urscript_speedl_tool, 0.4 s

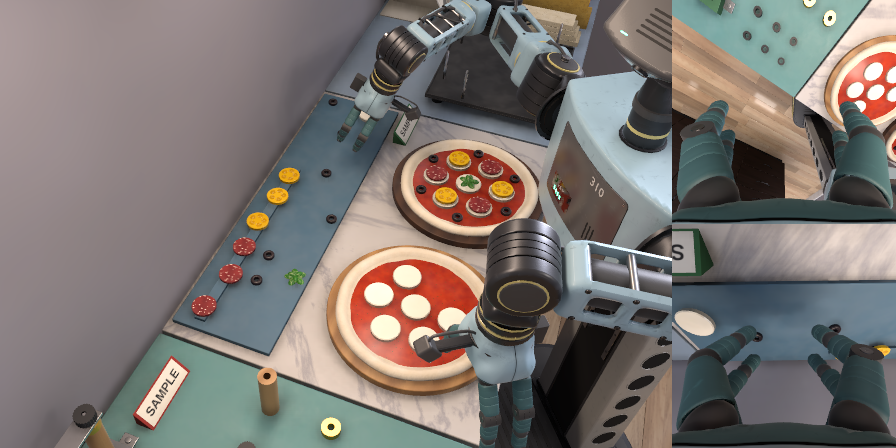R 56 890 1084, -34 93 12, -36 -1 -93, 57, tips 18 -36 131, 19 37 131, -19 36 131, -19 -36 131. L 178 697 390, 0 100 0, -22 0 98, 112, tips 19 66 131, 19 -66 131, -19 -66 131, -19 66 131. Base. Camera 964, 1 73 68, 100 -2 0

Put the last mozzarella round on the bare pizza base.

speedl(in_tool([-0.026, -0.198, 0.042, 0.01, 0.03, 0.01]), a=5) # right
rq_move(125) # right
set_thumb([0.000, 0.000, 0.000]) # right
set_index([0.000, 0.000, 0.000]) # right
set_middle([0.000, 0.000, 0.000]) # right
set_ring([0.000, 0.000, 0.000]) # right
speedl(in_tool([0.000, 0.001, 0.000, 0.00, 0.00, 0.00]), a=5) # left
rq_move(0) # left
set_thumb([0.000, 0.000, 0.000]) # left
set_index([0.000, 0.000, 0.000]) # left
set_middle([0.000, 0.000, 0.000]) # left
set_ring([0.000, 0.000, 0.000]) # left
set_base([0.000, 0.000, 0.000])
